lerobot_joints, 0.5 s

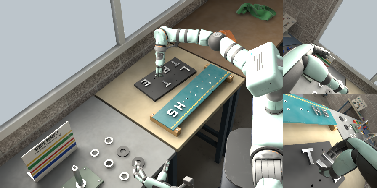R joints 77 68 -68 48 -82 104 52, 567 -405 82, 1 0 -100, 4 100 0, 31, tips 13 18 104, 17 61 105, 3 62 105. L joints -7 77 46 120 128 -46 77, 435 330 371, 28 -95 -16, -96 -28 -3, 81, tips 13 10 103, 18 -89 104, 3 -89 105. Torso joints 208. Base. Camera 266 885 1292, 22 -66 -72, -97 -24 -7
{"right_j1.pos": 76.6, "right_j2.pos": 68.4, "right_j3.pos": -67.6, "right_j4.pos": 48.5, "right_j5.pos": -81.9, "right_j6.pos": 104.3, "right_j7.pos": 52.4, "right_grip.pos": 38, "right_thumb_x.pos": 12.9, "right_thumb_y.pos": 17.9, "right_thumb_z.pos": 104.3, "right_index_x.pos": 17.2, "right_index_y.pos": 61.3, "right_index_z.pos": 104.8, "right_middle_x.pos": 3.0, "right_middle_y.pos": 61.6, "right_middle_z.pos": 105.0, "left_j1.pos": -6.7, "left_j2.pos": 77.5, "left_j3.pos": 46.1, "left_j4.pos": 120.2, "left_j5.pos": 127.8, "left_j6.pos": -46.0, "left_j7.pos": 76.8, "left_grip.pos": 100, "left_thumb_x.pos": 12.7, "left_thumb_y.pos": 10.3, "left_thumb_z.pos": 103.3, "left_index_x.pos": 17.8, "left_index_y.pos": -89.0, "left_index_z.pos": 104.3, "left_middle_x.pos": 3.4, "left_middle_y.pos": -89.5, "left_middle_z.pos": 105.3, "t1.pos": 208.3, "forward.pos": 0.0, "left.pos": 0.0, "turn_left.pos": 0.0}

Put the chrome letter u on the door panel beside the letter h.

{"right_j1.pos": 86.9, "right_j2.pos": 65.0, "right_j3.pos": -84.4, "right_j4.pos": 57.1, "right_j5.pos": -96.3, "right_j6.pos": 129.3, "right_j7.pos": 5.0, "right_grip.pos": 21, "right_thumb_x.pos": 13.9, "right_thumb_y.pos": 33.5, "right_thumb_z.pos": 100.5, "right_index_x.pos": 16.9, "right_index_y.pos": 50.0, "right_index_z.pos": 102.2, "right_middle_x.pos": 3.3, "right_middle_y.pos": 55.5, "right_middle_z.pos": 103.2, "left_j1.pos": -6.8, "left_j2.pos": 77.5, "left_j3.pos": 46.2, "left_j4.pos": 120.2, "left_j5.pos": 127.8, "left_j6.pos": -46.0, "left_j7.pos": 76.8, "left_grip.pos": 100, "left_thumb_x.pos": 12.7, "left_thumb_y.pos": 10.2, "left_thumb_z.pos": 103.3, "left_index_x.pos": 17.8, "left_index_y.pos": -89.0, "left_index_z.pos": 104.3, "left_middle_x.pos": 3.4, "left_middle_y.pos": -89.4, "left_middle_z.pos": 105.3, "t1.pos": 208.3, "forward.pos": 0.0, "left.pos": 0.1, "turn_left.pos": 0.0}
